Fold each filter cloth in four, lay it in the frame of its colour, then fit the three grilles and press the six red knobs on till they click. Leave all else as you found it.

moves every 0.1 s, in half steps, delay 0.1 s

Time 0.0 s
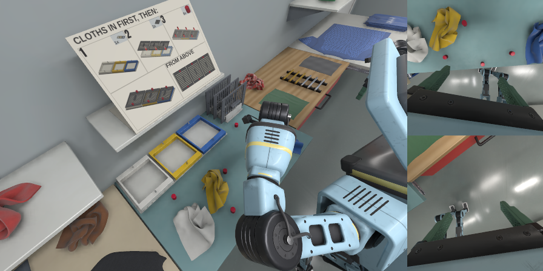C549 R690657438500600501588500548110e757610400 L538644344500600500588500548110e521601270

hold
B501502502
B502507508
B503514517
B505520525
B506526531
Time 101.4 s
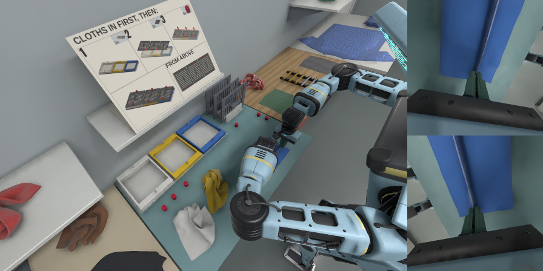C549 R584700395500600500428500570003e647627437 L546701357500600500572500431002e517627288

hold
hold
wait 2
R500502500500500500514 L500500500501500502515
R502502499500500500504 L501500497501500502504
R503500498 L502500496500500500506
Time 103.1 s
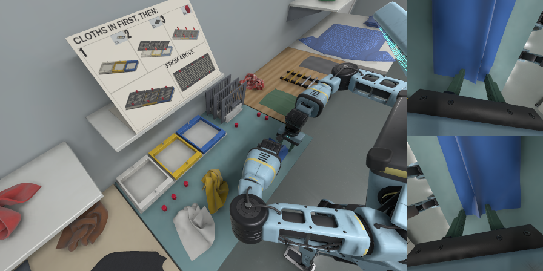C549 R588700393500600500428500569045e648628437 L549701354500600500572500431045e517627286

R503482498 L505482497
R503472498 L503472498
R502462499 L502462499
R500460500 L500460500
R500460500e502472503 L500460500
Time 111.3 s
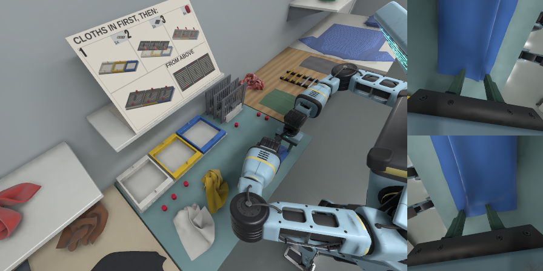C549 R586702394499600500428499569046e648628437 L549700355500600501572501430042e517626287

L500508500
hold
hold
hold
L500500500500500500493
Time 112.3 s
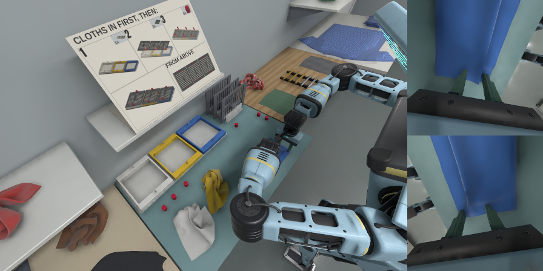C549 R586702394499600500428499569046e648628437 L549702355500600501572501430030e517627287

L500500500
hold
L500500500500500500495
hold
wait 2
L500500500500500500495
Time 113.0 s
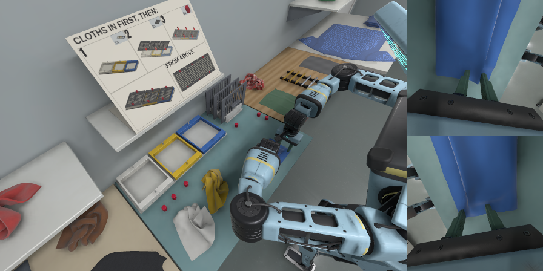C549 R586702394499600500428499569046e648628437 L548702356500600501572501430025e517627287

hold
hold
hold
L500500500500500500495
hold
hold
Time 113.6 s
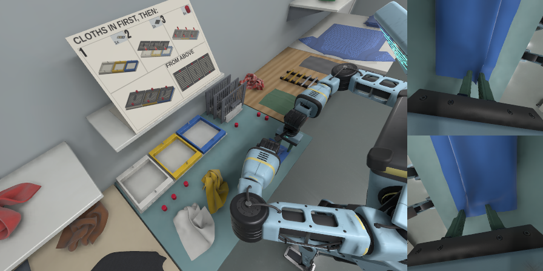C549 R586702394499600500428499569046e648628437 L548702355500600501572501430015e517627287

hold
L500500500500500500495
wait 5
L500500500500500500503
hold
L500500500500500500497
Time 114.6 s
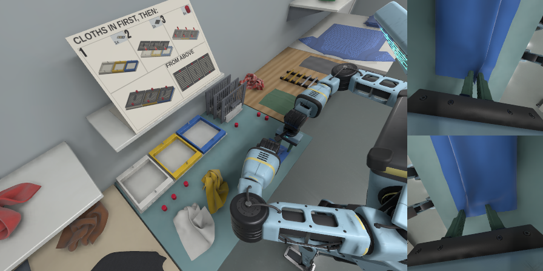C549 R586702394499600500428499569046e648628437 L549702355500600501572501430011e517627287

hold
hold
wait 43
L500502500500500500495
hold
hold
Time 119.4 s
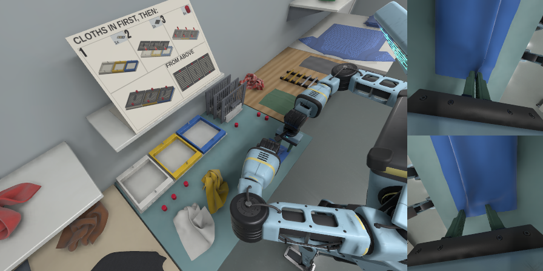C549 R586702394499600500428499569046e648628437 L549702355500600501572501430002e517627287

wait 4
L500498500
L500494500
L498492501
L498488501
L500484500497498499500
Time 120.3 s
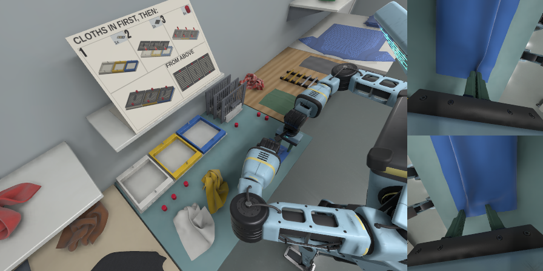C549 R586702394499600500428499569046e648628437 L548701355500600501572501430002e517627287

L502482499
L499482498
L497486499
L500490500
L500494500
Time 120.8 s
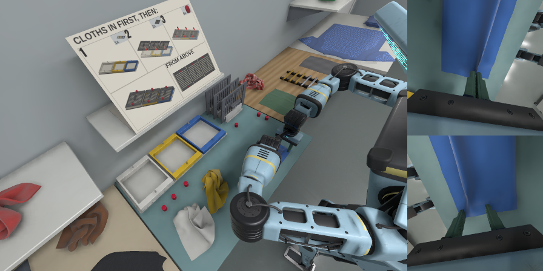C549 R586702394499600500428499569046e648628437 L548696355500600500572500431002e517625286

hold
L500500500
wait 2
L500500500499500498500
L500502500497500495500
L502502499491500489500
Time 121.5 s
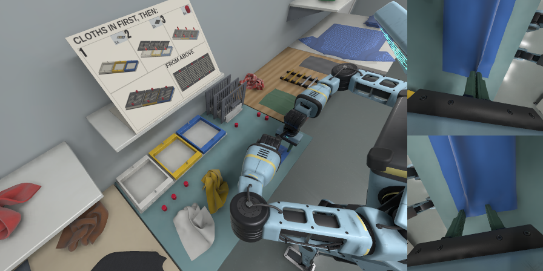C549 R586702394499600500428499569046e648628437 L548696355501600499572498431002e517625287

L502502499485500483500e502500515
L502504499482500483500
L501504497481500481500
L501502497481500481500
L499502498483500480500
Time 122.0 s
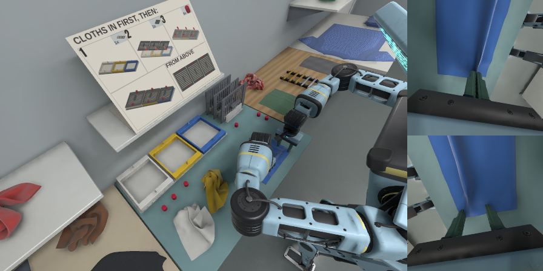C549 R586702394499600500428499569046e648628437 L549697355515598486571480432002e518626290

L502502499483502480500
L502502499481502481500
L499502498482500483500
L499502498483500485500
L502504499489500490500
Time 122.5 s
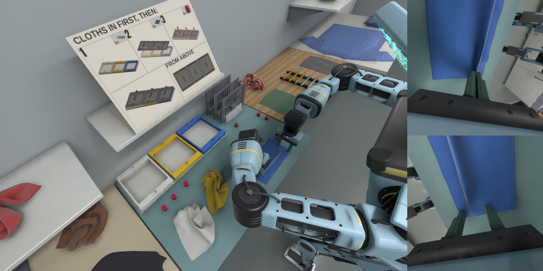C549 R586702394499600500428499569046e648628437 L549697354531590470565457437002e519629296

L500508500495500496500
L500508500
L500508500
L500510500
L498510501504500502500e498496497
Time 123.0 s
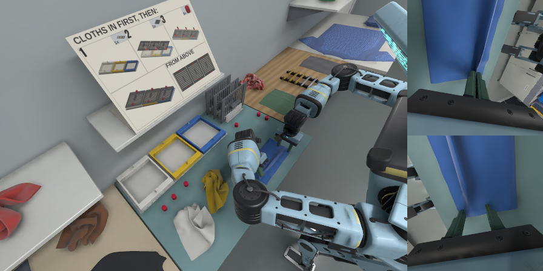C549 R586702394499600500428499569046e648628437 L549699354535587465562450440002e520631299

L498508501510500508500
L497506502514500515500
L497504502516500518500
L498504504519500519500
L498506504519500519500
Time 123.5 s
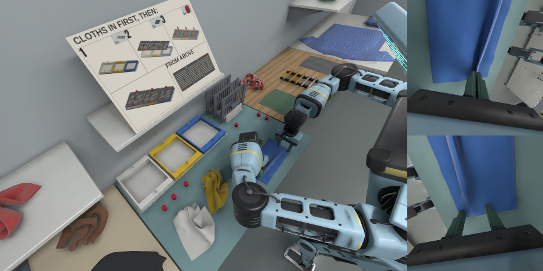C549 R586702394499600500428499569046e648628437 L548701354527593474567463435002e519629295

L495506503519500519500
L497504502519500519500
L498502501518500517500
L498502501518500517500e496486486
L498502501516500518500
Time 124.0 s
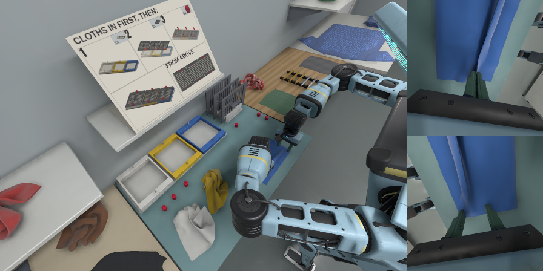C549 R586702394499600500428499569046e648628437 L548702355510599491571487431002e518628289

L498502501511500514500
L498500501506498506500
hold
L500502500501500502500
hold
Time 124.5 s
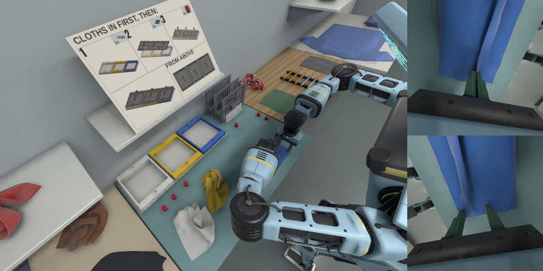C549 R586702394499600500428499569046e648628437 L547702355500600500572500431002e517626287

hold
hold
hold
L500502500
hold
L500504500
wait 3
L501504497500500500515
L502504496500500500507
L504504495
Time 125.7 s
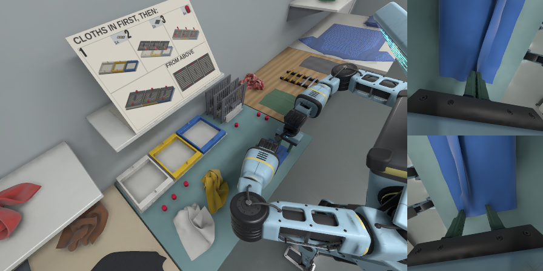C549 R586702394499600500428499569046e648628437 L547702355500600500572500431009e517626287

L503500498500500500505
L503498498
L503500498500500500505
L502500496
L502500496500500500505
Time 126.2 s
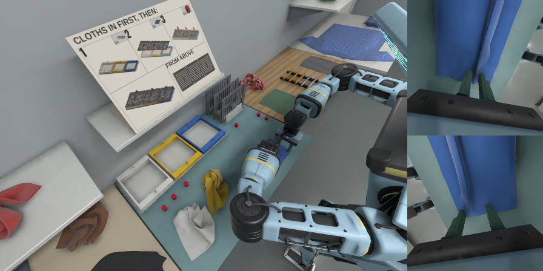C549 R586702394499600500428499569046e648628437 L548702354500600500572500431017e517626287

L503500498
L503500498500500500504
L505500497
L504500495500500500504
hold
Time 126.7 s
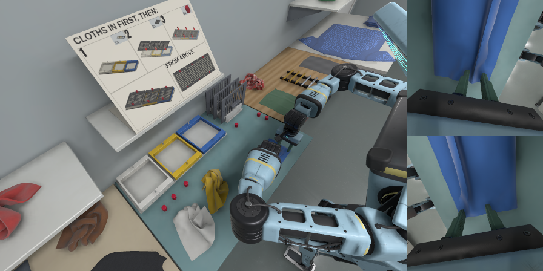C549 R586702394499600500428499569046e648628437 L550702353500600500572500431030e517626286

L502500496
hold
hold
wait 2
L501496502
L501488502
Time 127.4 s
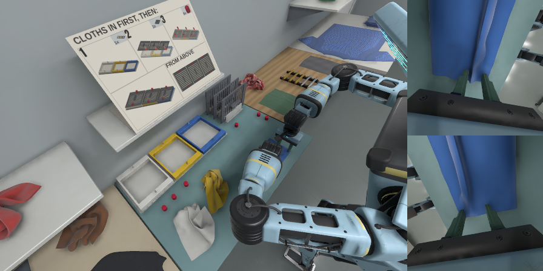C549 R586702394499600500428499569046e648628437 L550702353500600500572500431030e517626286

L498482501
L497482502
L496484505499500498497
L492490510
L487496513
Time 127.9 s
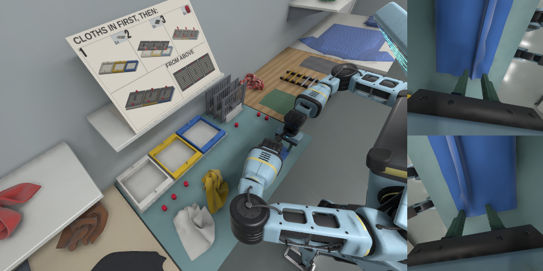C549 R586702394499600500428499569046e648628437 L550698353500600500572500431027e517625286

L489504512
L491510508
L496516505
L498518501
L500514500
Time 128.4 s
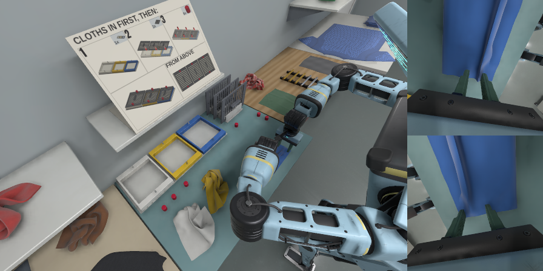C549 R586702394499600500428499569046e648628437 L547700356501600500572499431027e517625287

L498508501
L498504501500500500497
L500502500500500500509
hold
hold
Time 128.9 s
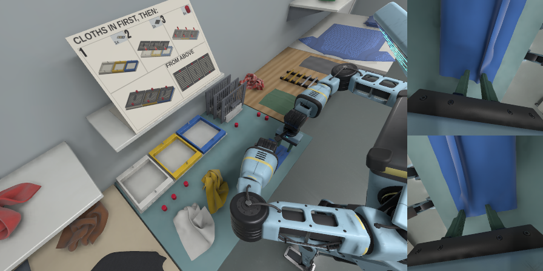C549 R586702394499600500428499569046e648628437 L547702356500600500572499431026e517627287

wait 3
L500502500
L500504500
L500504500
L500504500
L500504500
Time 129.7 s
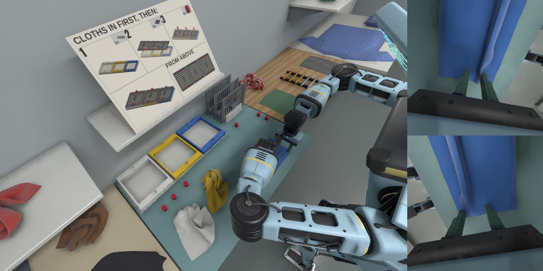C549 R586702394499600500428499569046e648628437 L547702356500600500572499431026e517627287

L500504500
L500504500
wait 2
L500504500500500500503
L502504499
L503504498500500500507
hold
L502504496500500500510
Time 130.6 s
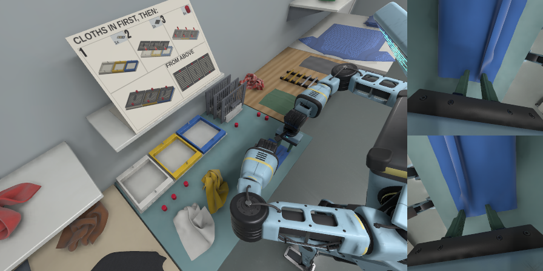C549 R586702394499600500428499569046e648628437 L547703356500600500572500431026e517627287

L504504495
L502502496500500500506
L502504496
L501504497500500500503
L502504496
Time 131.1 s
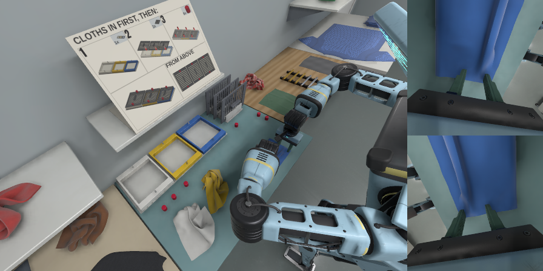C549 R586702394499600500428499569046e648628437 L548703355500600500572500431039e517627287

L502504496500500500504
L504504495
hold
hold
hold
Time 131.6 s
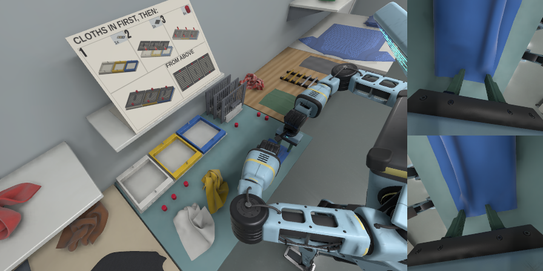C549 R586702394499600500428499569046e648628437 L549703354500600500572500431046e517627286

hold
R503504501 L500504496
hold
R504504502 L498504497
L498504497
L498504497
R503504501499500498500 L498504497
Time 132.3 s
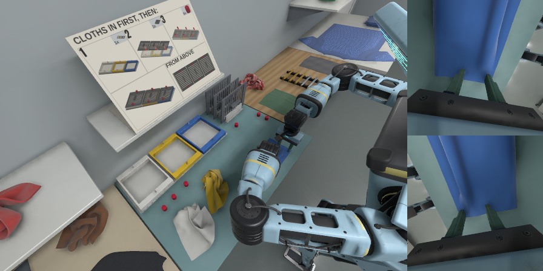C549 R587702394499600500428499569046e648628437 L548703354500600500572500431046e517627286

R504504502 L497504495
R504504502
R504504502
L496504498
hold
L498504497
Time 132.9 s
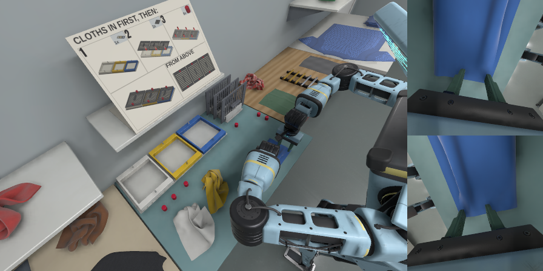C549 R587702394499600500428500569046e649628437 L548703353500600501572500430046e517627285

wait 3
R503502501 L498502497
R503500501 L498500497
R503496501 L497496499
R500488500 L498490501
R500482500 L500484500
R500480500 L500480500
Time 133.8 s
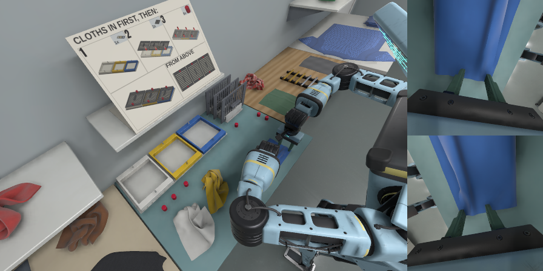C549 R587701394500600500428500569046e649628438 L548702353500600500572500431046e517627285

R499478503 L498478501498500501500
R500472507 L494472501
R500468512 L490468499
R501464516 L486464500
R502460518502500499503 L481460500499500498503
